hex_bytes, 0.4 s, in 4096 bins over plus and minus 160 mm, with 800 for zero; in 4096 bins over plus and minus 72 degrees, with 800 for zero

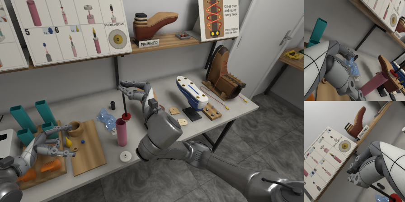R -79 344 451, -91 4 41, 40 -3 91, 1, tips 17 39 134, 25 56 136, 7 57 135, -11 47 60. L -272 523 338, 84 34 42, 45 0 -89, 104, tips 9 10 133, 26 -112 135, 7 -112 135, -11 -43 71. Base. Camera 713, 5 67 74, 100 -7 0

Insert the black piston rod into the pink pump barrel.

7F47BD89F815802820FFF7F38017FF800800800800800800800800800800800800800800800000800800800800800800800800800800800800800800800
